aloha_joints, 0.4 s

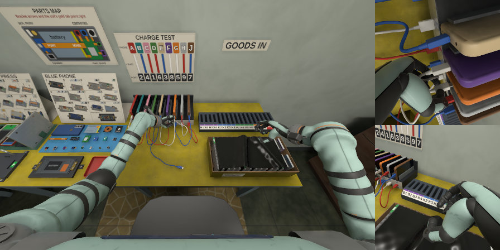R joints -3 44 14 129 90 -86 61, 379 -282 1015, 2 57 -82, 100 -4 0, 14, tips 14 21 90, 14 58 92, 5 37 63. L joints 31 15 -15 74 75 -69 157, 579 70 889, 57 -82 -6, 9 -1 100, 2, tips 13 -29 91, 15 -49 93, 5 -38 53. Torso joints 319. Base. Head 0 49. Camera 97 -1 1442, 62 0 -79, 0 -100 0
[0.538, 0.255, -0.265, 1.299, 1.304, -1.208, 2.745, 0.03, 0.013, -0.029, 0.091, 0.015, -0.049, 0.093, 0.005, -0.038, 0.053, -0.048, 0.761, 0.239, 2.257, 1.576, -1.507, 1.065, 0.17, 0.014, 0.021, 0.090, 0.014, 0.058, 0.092, 0.005, 0.037, 0.063, 0.319, 0.000, 0.000, 0.000, -0.003, 0.850]

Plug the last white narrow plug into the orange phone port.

[0.561, 0.255, -0.264, 1.267, 1.319, -1.224, 2.753, 0.01, 0.019, -0.056, 0.071, 0.022, -0.024, 0.071, 0.005, -0.038, 0.053, -0.045, 0.761, 0.237, 2.254, 1.575, -1.507, 1.064, 0.18, 0.014, 0.021, 0.090, 0.014, 0.058, 0.091, 0.005, 0.037, 0.063, 0.319, 0.000, 0.000, 0.000, -0.002, 0.850]
